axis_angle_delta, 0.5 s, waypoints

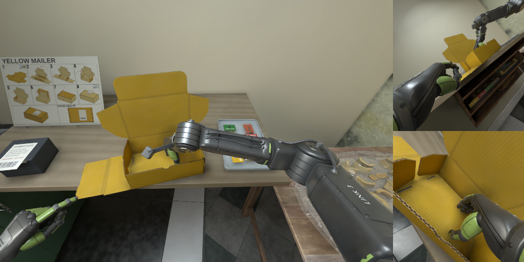R 496 59 877, 0 1 -100, 91 42 0, 61, tips 15 9 124, 21 87 125, 4 83 125, -12 84 122, -27 87 109. L 321 356 858, 64 -46 -61, -50 35 -79, 0, tips 33 -82 93, 29 -111 120, 5 -40 67, -10 -37 62, -23 -37 56. Base. Head -3 41. Camera 102 -4 1355, 75 -4 -65, -5 -100 0

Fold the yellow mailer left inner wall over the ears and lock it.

right position: -0.2 -0.1 -1.2; rotation: -0.32 0.86 0.40 0.7; gripper: 5.3; thumb: 0.1 0.8 0.0; index: 0.0 -0.4 0.1; middle: 0.0 -0.1 0.0; ring: 0.0 0.0 0.0; little: 0.0 0.0 0.0
left position: 0.4 -1.2 -5.1; rotation: -0.45 -0.76 0.47 7.8; thumb: 0.0 0.4 0.2; index: 0.0 0.1 0.0; middle: 0.0 -0.1 -0.3; ring: 0.0 -0.1 -0.4; little: 0.2 0.0 -0.2
base: 0.0 0.0 0.0
head: 0.1 -0.2
